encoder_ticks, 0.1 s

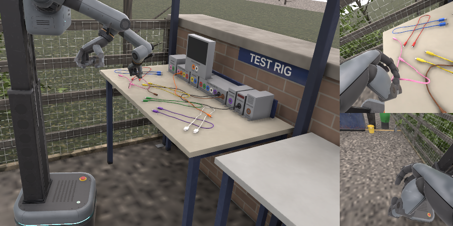R joints 71 110 -91 120 -85 103 44, 280 -439 1191, 4 -47 -88, -97 18 -14, 18, tips 17 22 108, 26 70 109, 6 44 75, -13 40 67. L joints 48 39 -70 72 -135 100 -8, 503 234 935, 22 10 -97, 52 -86 3, 0, tips 18 -37 108, 24 -50 109, 6 -45 64, -14 -43 56. Torso joints 877. Base. Camera 410 -1685 1568, 15 90 -41, 99 -13 7
2850,3301,1015,3408,1082,3215,2545,18,17,22,108,26,70,109,6,44,75,-13,40,67,2599,2487,1250,2869,515,3187,1954,0,18,-37,108,24,-50,109,6,-45,64,-14,-43,56,877,0,0,2048

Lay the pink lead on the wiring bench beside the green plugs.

2850,3301,1015,3408,1083,3215,2545,18,17,22,108,26,70,109,6,44,75,-13,40,67,2599,2425,1237,2794,493,3154,1949,0,19,-49,101,23,-38,101,6,-45,64,-13,-42,57,877,0,0,2048
